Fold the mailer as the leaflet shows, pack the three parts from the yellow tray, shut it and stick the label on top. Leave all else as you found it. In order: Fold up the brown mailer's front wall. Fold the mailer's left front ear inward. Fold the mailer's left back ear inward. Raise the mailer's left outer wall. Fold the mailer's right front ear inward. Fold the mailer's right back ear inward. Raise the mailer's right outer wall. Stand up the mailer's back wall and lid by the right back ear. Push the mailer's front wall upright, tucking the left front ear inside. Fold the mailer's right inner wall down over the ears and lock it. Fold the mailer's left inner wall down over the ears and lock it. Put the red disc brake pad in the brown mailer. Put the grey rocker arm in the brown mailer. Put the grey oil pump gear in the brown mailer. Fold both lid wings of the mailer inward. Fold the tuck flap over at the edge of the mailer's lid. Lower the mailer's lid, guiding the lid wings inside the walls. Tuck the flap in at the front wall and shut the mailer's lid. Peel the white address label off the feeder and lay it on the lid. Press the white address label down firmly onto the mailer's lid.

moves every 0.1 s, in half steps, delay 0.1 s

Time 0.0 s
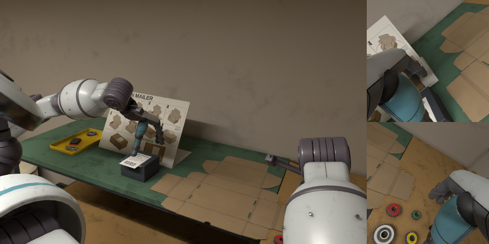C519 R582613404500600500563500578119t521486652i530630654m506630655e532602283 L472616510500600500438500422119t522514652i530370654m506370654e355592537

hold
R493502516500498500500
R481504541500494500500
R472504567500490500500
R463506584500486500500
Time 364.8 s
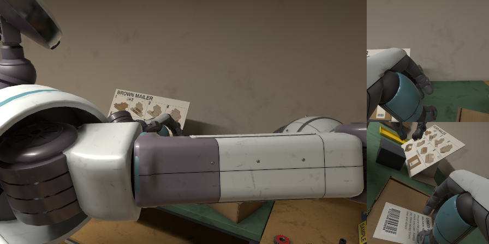C519 R551628483485596523449473582033t521531654i530584655m506584655e571543345 L500605498562574525486542410024t521464653i530420654m506420654e379653479

R494520492
hold
hold
Rt501497500
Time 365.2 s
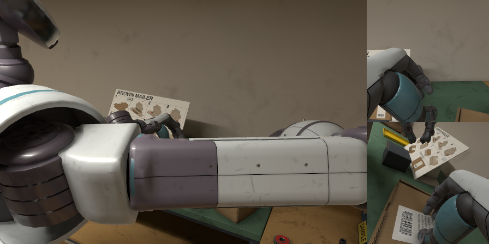C519 R548629479486596523449473582029t522534653i530584655m506584655e571543342 L500604497562574525486542410024t521464653i530420654m506420654e379653479

R498510504
R498498504t501496501
R489494512
R473496527t500497501
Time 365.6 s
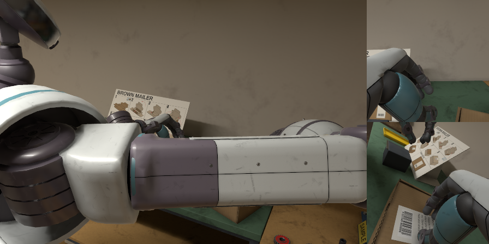C519 R548628480486596523449473582031t522532653i530584655m506584655e571543343 L500604498562574525486542410024t521464653i530420654m506420654e378653479

R470504530t499501500
R484514518
R497518505
Rt499502500
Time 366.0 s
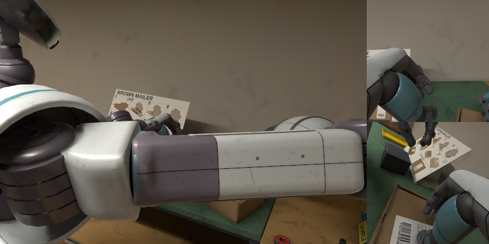C519 R543628484485596523449473581032t522531654i530584655m506584655e571542347 L500604498562574525486542410024t521464653i530420654m506420654e379653479

R501518502
R500516503
R500510503t499499500
R500498503e500500500
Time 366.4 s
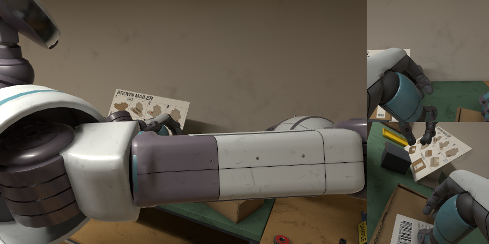C519 R543629484486596522449473582030t522534653i530584655m506584655e571542347 L500604497562574525486542410024t521464653i530420654m506420654e379653479

R504494525t499498500e499498518
R514494566
R515504570
R509518539t501500500
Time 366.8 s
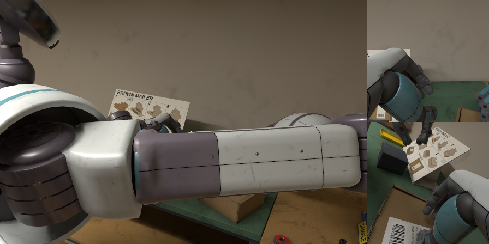C519 R544627490485596523449473581032t521532653i530584655m506584655e571542353 L500604497562574525486542411024t521464653i530420654m506420654e378652479

R505516509
R502516499t499500500
Rt498498501
hold
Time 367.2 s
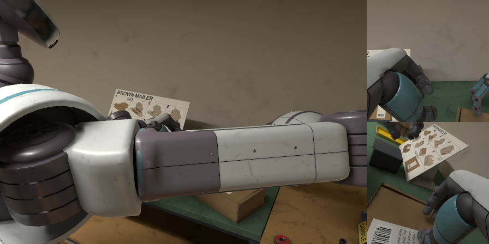C519 R545628495485596523449473582029t522535652i530584655m506584655e571543358 L500604497562574525486542411024t521464653i530420654m506420654e378652479

Rt498496501
Rt498496501
Rt498496501
Rt498495501
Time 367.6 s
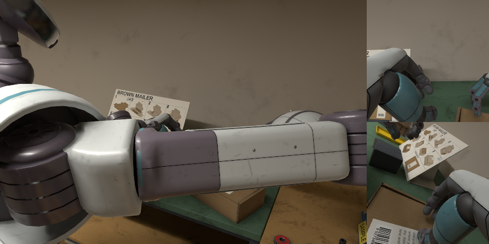C519 R545628495486596523449473582029t522534653i530584655m506584655e571543358 L500604497562574525486542410024t521464653i530420654m506420654e378652479

Rt497495501
R500508500
R500498500t497494501
R487494487
R463498463
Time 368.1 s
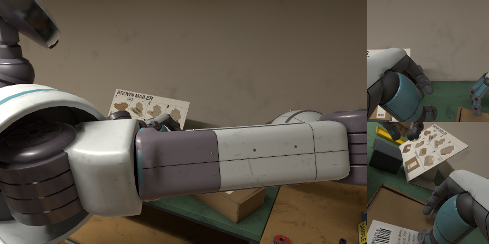C519 R545628495485596523449473582032t520531654i530584655m506584655e571542358 L500604498562574525486542410024t521464653i530420654m506420654e378652479

R456506456
R476514473
R495518494t502499500
R501518502
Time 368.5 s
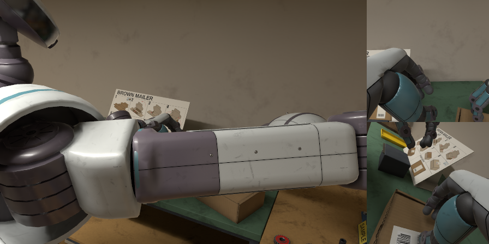C519 R539628488486596524449472581033t518531653i530584655m506584655e571541352 L500604497562574525486542411024t521464653i530420654m506420654e378652479

Rt504499501
hold
R498510501t504498501
R497500503
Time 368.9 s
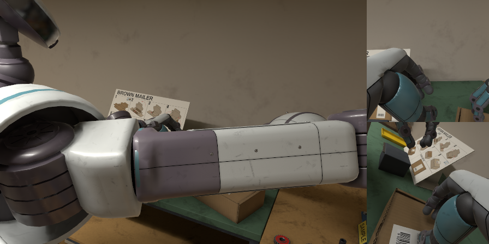C519 R539628488486596523449473582031t519532653i530584655m506584655e571540352 L500604497562574525486542410024t521464653i530420654m506420654e378652479

R483496488t505498501
R460498463e499482470
R456504456t500501500
R474514475
